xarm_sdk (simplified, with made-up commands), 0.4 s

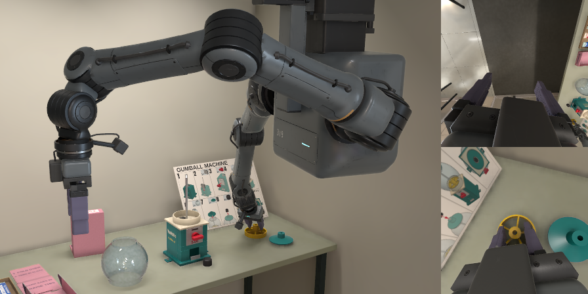R -173 -817 43, -44 -47 -77, -73 68 0, 40. L 595 109 493, 0 0 -100, 0 -100 0, 94. Base. Camera 663 1119 864, -32 -92 -23, -94 33 1
right.set_servo_cartesian([-173.0, -817.4, 42.6, -180.0, -39.9, -132.7])
right.set_gripper_position(364)
left.set_servo_cartesian([595.4, 108.6, 492.8, -180.0, 0.0, 0.0])
left.set_gripper_position(850)
base.move(0.0, 0.0, 0.0)

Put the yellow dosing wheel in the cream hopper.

right.set_servo_cartesian([-173.1, -817.6, 41.8, -179.9, -40.0, -132.8])
right.set_gripper_position(2)
